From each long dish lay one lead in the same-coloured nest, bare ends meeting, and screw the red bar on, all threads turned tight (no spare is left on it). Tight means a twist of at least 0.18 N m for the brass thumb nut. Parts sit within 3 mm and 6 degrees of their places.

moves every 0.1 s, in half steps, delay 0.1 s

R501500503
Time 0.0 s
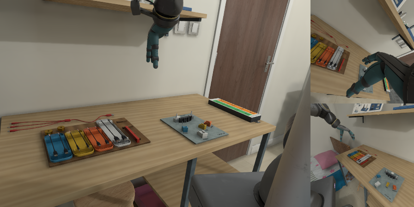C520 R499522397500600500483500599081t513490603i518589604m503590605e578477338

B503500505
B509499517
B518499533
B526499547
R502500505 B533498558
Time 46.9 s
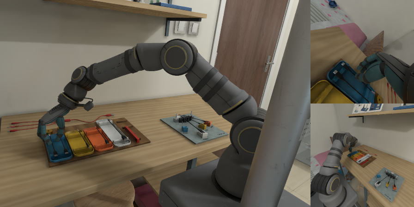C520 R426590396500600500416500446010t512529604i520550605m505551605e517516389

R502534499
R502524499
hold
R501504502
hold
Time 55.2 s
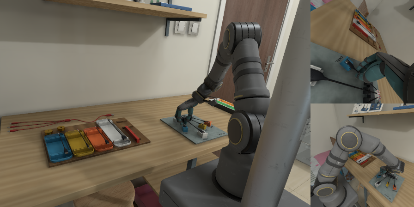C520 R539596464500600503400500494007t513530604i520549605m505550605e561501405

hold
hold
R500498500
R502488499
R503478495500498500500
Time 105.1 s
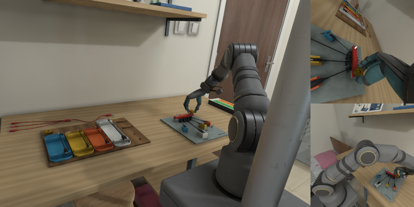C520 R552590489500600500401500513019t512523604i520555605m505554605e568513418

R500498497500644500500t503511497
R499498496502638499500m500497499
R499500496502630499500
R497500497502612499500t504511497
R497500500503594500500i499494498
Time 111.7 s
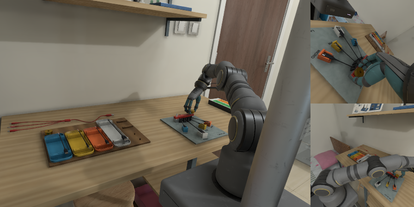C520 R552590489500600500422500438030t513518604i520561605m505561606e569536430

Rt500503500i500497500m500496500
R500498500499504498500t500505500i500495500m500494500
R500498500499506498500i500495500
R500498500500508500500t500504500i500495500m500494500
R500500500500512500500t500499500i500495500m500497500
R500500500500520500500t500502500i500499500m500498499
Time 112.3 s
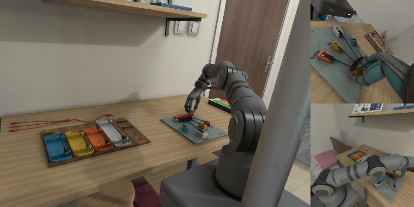C520 R553590489500600500420500440022t513521604i520556606m505556606e570536430

R500500500500532500500t500506499i500498499m500497498
R501500502500556500500t501512497i499496498m500495497
R501498502500580500500
R500498500500606500500t501511497i499494499m500493498
R500498500500626500500e502388425
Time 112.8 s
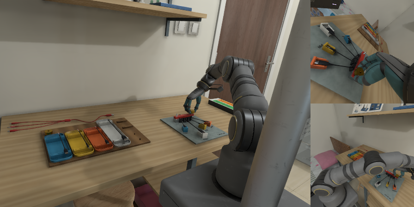C520 R553590489500600500407500464020t513523604i520555605m505555605e572526426

R500498500500636500500
R500498500500642500500m500494498
R502498499502644499500
R502500499502644499500
R503500497502638499500
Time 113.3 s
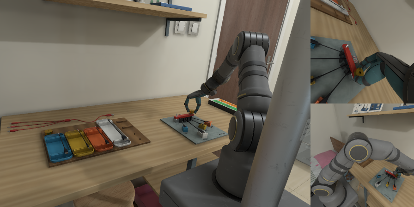C520 R552590489500600499415501553020t513521604i520553605m506554605e570505410

R503500497502626499500
R502500499502606499500
R500500500502588499500
R500500500502574499500
R500500500502564499500
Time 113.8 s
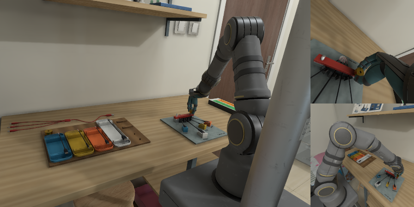C520 R553590489500600499483501599020t512523604i520555606m506555606e557498400

R500500500502558499500
R500500500500556497500t503510497
R500498500500556497500
R498498501499560496500
R498498501499568496500e380584486
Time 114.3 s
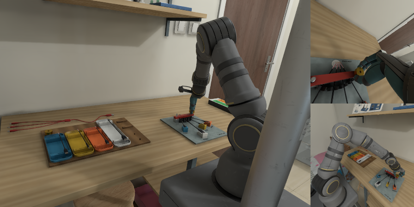C520 R553590489499600500526501597020t514523604i520555606m506555606e538503397

R498498501500580497500
R498498501500602497500
R498496501500622497500
R497498503500638497500t500511498
R498498501500644497500
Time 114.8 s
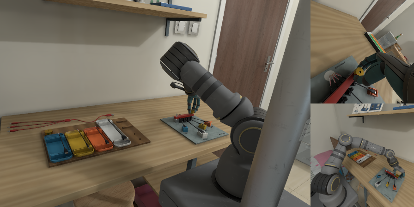C520 R553590489499600499577501564020t514522604i520554606m506554605e516523397

R498500501500646497500
R499500498500642497500
R500500500500634497500
R500500500499616498500
R502498499497580500500
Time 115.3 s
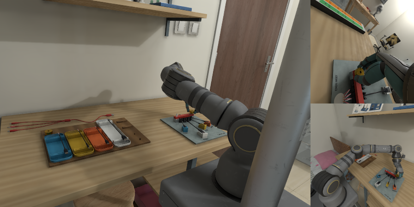C520 R552590489500600501596500472019t512524604i520555606m506556606e523541415

hold
hold
hold
hold
Rt502509497
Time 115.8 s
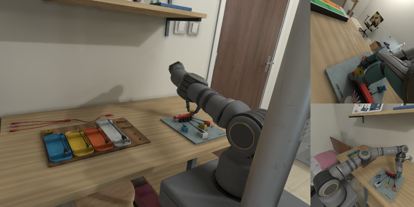C520 R553590489500600500580499441019t513523604i520555606m506556606e535545424

R500498500500496500500t501504499i500497499m500496499
R500500500500490500500t499500500i500501500m500501500
R500500500500468500500t500499500
R500500500500444500500t500499500i500502500m500502500e429484448
R500498500500410500500t500498500i500502500m500502500
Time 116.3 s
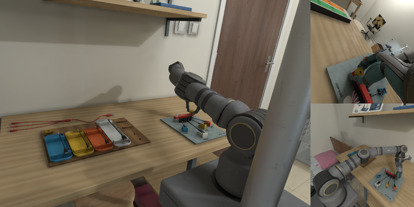C520 R553590489500600500586500448022t513522605i520556606m506557606e533544423

R500498500500382500500t500497500i500504500m500504500
R502496499500364500500t500496500i500505500m500504499e411444384
R503498497502356499500t500497500i500503500
R503498497500354497500t500499500m500501499
R503500497502354496500
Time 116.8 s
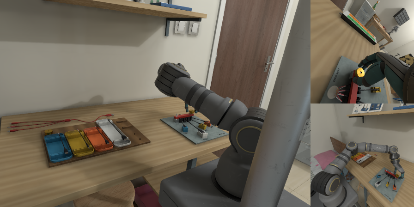C520 R552590489498600499596502529031t513518604i520561606m506561605e515535405

R502502496500360497500m500499500
R502504496502370499500
R502500499502388499500
R498496501503404500500
R497494503503418500500
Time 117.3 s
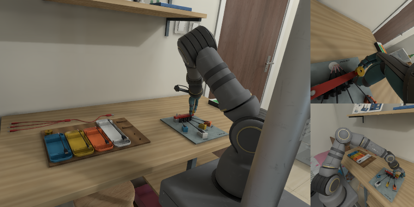C520 R553591488500600498536502593030t513518604i520561606m506561605e528509396

R500492503503424500500
R500492503503424500500
R500490503503420500500
R498492501503406500500e605496524
R500492503501390502500
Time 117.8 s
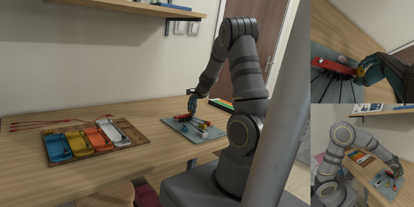C520 R553591488501600499482502598030t513518604i520561606m506561605e555499400

R498496504500374503500
R498498504501362504500
R498500501501356504500
R500500500498354504500
R502502499498352501500
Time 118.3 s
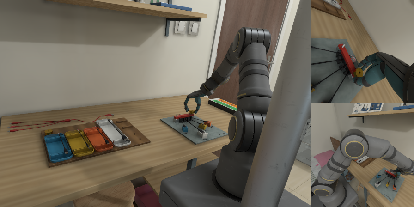C520 R552590489501600500412501548030t513518604i520561606m506561605e570504409

R503502497498354501500
R503502497498362501500
R504502499497370500500
R503500497497400500500
R503500497497438500500
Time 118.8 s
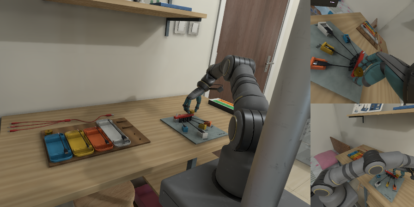C520 R552590489500600500411500453030t513518604i520561606m506561605e572527426

R500498497
hold
R499498498500498500500
hold
hold
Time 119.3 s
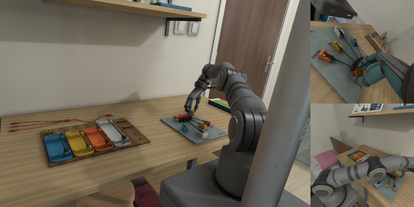C520 R553590489500600499422500438030t513518604i520561606m506561605e570538430

hold
R501500502502502499500t500503500i500495499m500497500
R501502502503504500500t500505500i500493499m500495500
R500502500503508500500
R500500500500512500500t500504500i499495500m500495500
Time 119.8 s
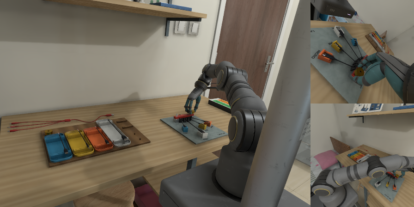C520 R553591489500600500421500439024t513521605i521557605m506558605e570536430

R500500500500520500500t499500500i499500500m500499500
R500500500500530500500t500505499i499499500m500498499
R500500500500552500500t501509498i499497499m499497499
R500498500500576500500t501508498
R500498500501604502500t502508498i500495499m500496499
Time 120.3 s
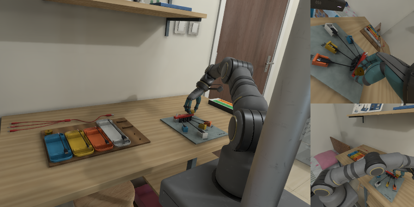C520 R553591489500600500410501457021t512523604i520556605m505556605e572530427

R500498500501624502500m500497499e504388428
R500498500501636502500
R499498498500642500500
R500498497500644500500t502510498
R500500497500644500500t502511497i499496499
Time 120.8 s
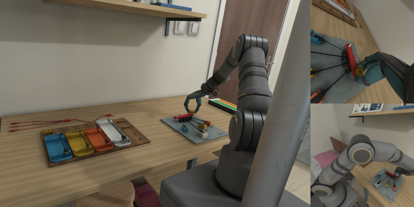C520 R552591489501600500409500542020t512522604i521554605m505554605e572509414

R500500497501638502500t502513497m500498499
R500500497500628500500
R499500498501610502500t503512497m500497499
R497500500503590500500t503510497i499494498
R497500503503574500500
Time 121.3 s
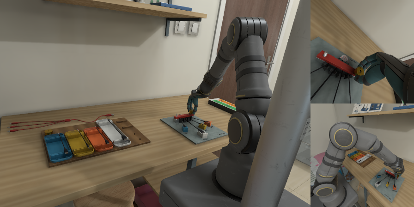C520 R553591489500600499476501597019t512524604i521556605m505555605e561498401

R497498503502564499500
R497498503502558499500
R497498503500556497500
R497498503500556497500
R497498503500558497500
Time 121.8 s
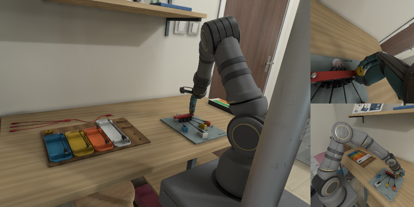C520 R553591489499600500525500597019t512523604i521555605m505555605e538503397

R497498503500566497500
R497498503500578497500
R497496503500600497500
R497496503502620499500t504511497
R497496503502636499500
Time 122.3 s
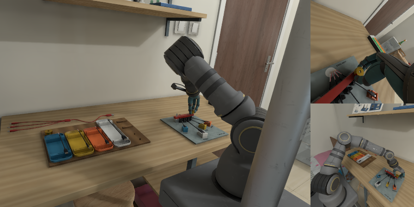C520 R553591489499600500569501573019t512523604i521555605m505554605e520516396

R497498503500644497500
R498498504500646497500
R500500503499644498500
R501500502499636498500
R503500500497622500500
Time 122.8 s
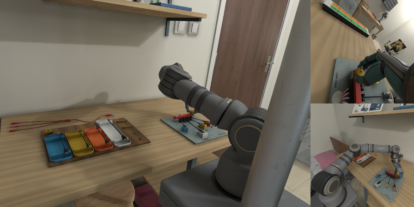C520 R552590489499600502599501483019t513524604i520555605m505556605e518538410

R503500497496586498500t502508499m500493498
hold
hold
Rt501508498i499496499m500495498
Rt500506498i499497499
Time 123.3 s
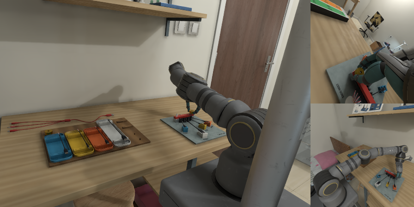C520 R553591489501600500580500441019t515524605i520554605m505556605e534545424

hold
R500500500500498500500t500503499i499498499m500498499
R500500500500494500500t500501500i501500500m500500501
R500500500500480500500t500499500i500501500m500501500
R500500500500458500500t500499500i500502500m500502500e443494462
R500498500500426500500t500498500i500503500m500502499
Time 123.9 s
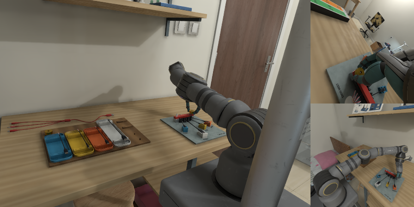C520 R553591489500600500582500443021t515522604i521555605m505557606e533544423

R500498500500394500500t500497500i500503500m500503500
R502496499502372499500t500497500i500503500m500503500
R502498499500358497500m500503500
R502498496500354497500
R502500496500352497500t499499500m500501500e495392415
